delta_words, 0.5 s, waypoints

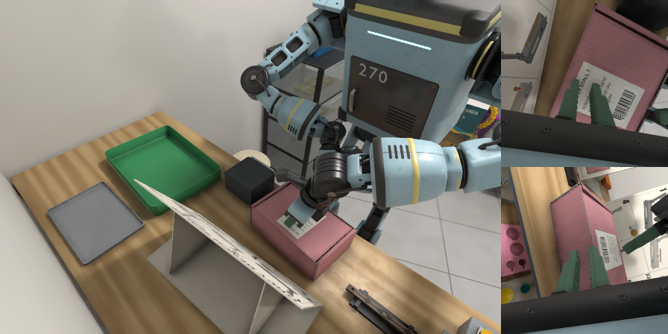R 218 624 574, -21 36 -91, -33 -90 -28, 14. L 107 592 464, -26 94 22, 61 -1 79, 17. Base. Camera 704, 0 67 74, 100 0 0

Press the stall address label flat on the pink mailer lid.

R left 6 down 25 near 10 tipaway 0 L right 9 down 23 away 14 tipleft 1 B500500500
